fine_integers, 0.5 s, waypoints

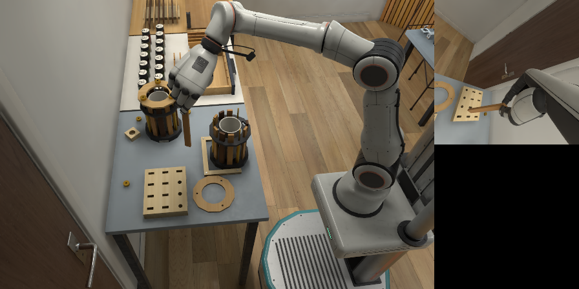R 628 -216 1217, 37 -13 -92, 47 88 6, 0, tips 22 53 176, 23 78 178, 9 64 89, -14 61 80, -31 59 72. Base. Camera 618 544 1950, -8 -63 -77, -99 12 0
62769,-21638,121743,6739,26580,-533,0,2152,5316,17595,2326,7817,17757,888,6413,8915,-1420,6140,7968,-3105,5913,7217,0,0,0

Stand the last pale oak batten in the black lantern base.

50170,-28543,123784,11839,24927,-1557,0,2255,6417,17267,2484,6781,17412,880,6351,8945,-1464,6108,7977,-3041,5896,7273,3,-4,0
